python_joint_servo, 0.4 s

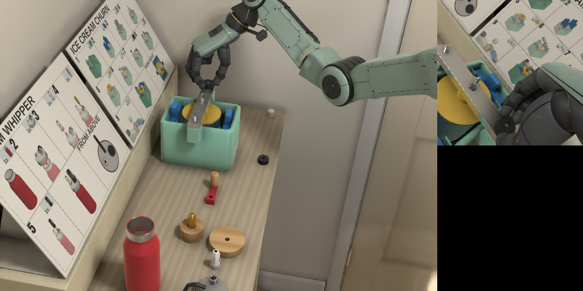R joints 31 50 60 34 -91 -59, 751 -257 191, 2 1 -100, 82 57 3, 22, tips 18 35 148, 31 76 150, 8 77 149, -13 49 78. Torso joints 717. Camera 185 1074 1068, 29 -74 -60, -92 -40 4
arm.servo_j([0.539, 0.871, 1.042, 0.599, -1.586, -1.036])
arm.gripper.move(0.022)
arm.move_thumb(0.018, 0.035, 0.148)
arm.move_index(0.031, 0.076, 0.150)
arm.move_middle(0.008, 0.077, 0.149)
arm.move_ring(-0.013, 0.049, 0.078)
torso.move(0.717)

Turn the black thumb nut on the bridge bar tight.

arm.servo_j([0.471, 0.704, 1.369, 0.296, -1.465, -0.430])
arm.gripper.move(0.006)
arm.move_thumb(0.022, 0.047, 0.145)
arm.move_index(0.030, 0.068, 0.149)
arm.move_middle(0.008, 0.072, 0.148)
arm.move_ring(-0.013, 0.050, 0.072)
